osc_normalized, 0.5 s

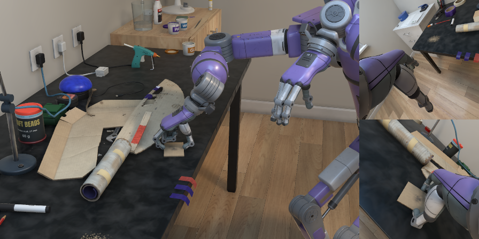R 603 -219 1, 0 0 -100, 88 -47 0, 33, tips 15 14 110, 15 80 111, 6 44 69, -10 40 61. L 517 188 259, 0 0 -100, -99 -17 0, 96, tips 15 12 123, 21 -106 124, 4 -106 125, -13 -107 122. Camera 1258 971 701, -45 -80 -40, -87 50 -1

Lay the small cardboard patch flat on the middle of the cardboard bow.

[-0.002, 0.000, 0.164, 0.000, 0.000, 0.000, 0.62, 0.000, 0.003, -0.008, 0.005, -0.007, -0.003, 0.000, 0.007, -0.024, 0.000, 0.013, -0.022, 0.000, 0.000, 0.000, 0.000, 0.000, 0.000, -1.00, 0.000, 0.000, 0.000, 0.000, 0.000, 0.000, 0.000, 0.000, 0.000, 0.000, 0.000, 0.000]
